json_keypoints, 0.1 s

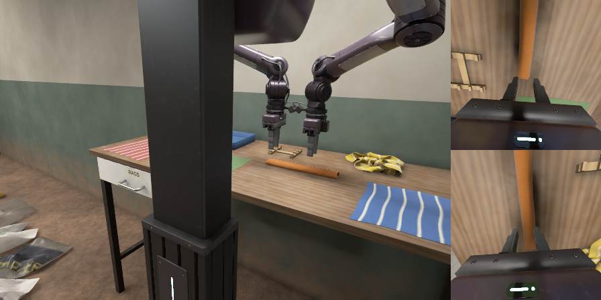R 455 -78 934, -1 0 -100, 100 0 -1, 32. L 455 69 935, 1 0 -100, -100 0 -1, 32. Base. Camera -460 -321 1202, 80 53 -28, 56 -83 0
{"right": {"points": [455.3, -77.9, 1053.6, 428.4, -77.9, 933.8, 480.9, -77.9, 933.5]}, "left": {"points": [454.7, 69.1, 1055.3, 429.5, 69.4, 935.1, 481.3, 69.4, 935.4]}, "base": [0.0, 0.0, 0.000]}

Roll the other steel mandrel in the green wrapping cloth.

{"right": {"points": [455.4, -73.9, 1054.0, 428.5, -74.5, 934.1, 481.0, -74.5, 933.8]}, "left": {"points": [454.8, 73.1, 1054.6, 429.5, 73.2, 934.5, 481.4, 73.1, 934.8]}, "base": [0.0, 40.7, 0.000]}
